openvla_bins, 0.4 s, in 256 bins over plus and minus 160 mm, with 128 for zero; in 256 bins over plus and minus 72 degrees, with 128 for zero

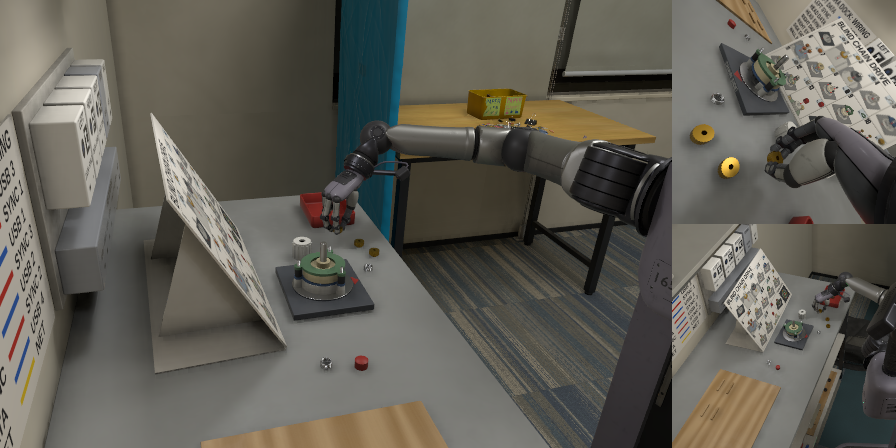R 4 6 1145, -13 93 35, -70 17 -70, 11, tips 12 25 104, 20 48 106, 5 50 105, -9 35 47. Base. Camera 546, 4 -90 -43

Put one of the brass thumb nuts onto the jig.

128 97 110 128 118 123 0 128 128 128 128 128 128 128 128 128 128 128 128 128 128 128
